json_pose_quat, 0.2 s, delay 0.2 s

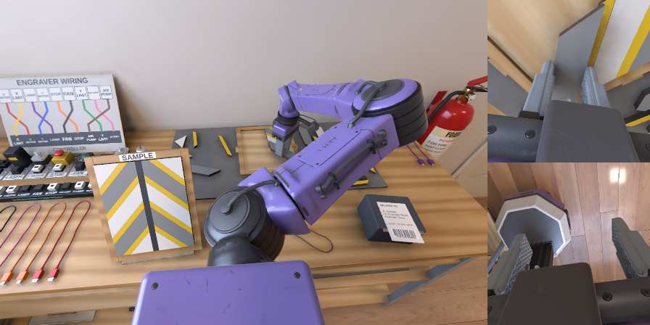R 377 -312 146, 0 0 -100, 0 -100 0, 94. L 240 673 58, 0 0 -100, 70 71 0, 33. Base. Head 86 45. Camera 56 81 592, 5 71 -71, 100 -7 0
{"right": {"position": [0.377, -0.312, 0.146], "rotation": [0.000, 1.000, 0.000, 0.000], "gripper": 0.094}, "left": {"position": [0.240, 0.673, 0.058], "rotation": [0.001, -0.378, -0.926, 0.000], "gripper": 0.033}, "base": [0.000, 0.000, 0.000], "head": [1.500, 0.785]}

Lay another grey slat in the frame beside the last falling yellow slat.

{"left": {"position": [0.241, 0.672, 0.043], "gripper": 0.031}}
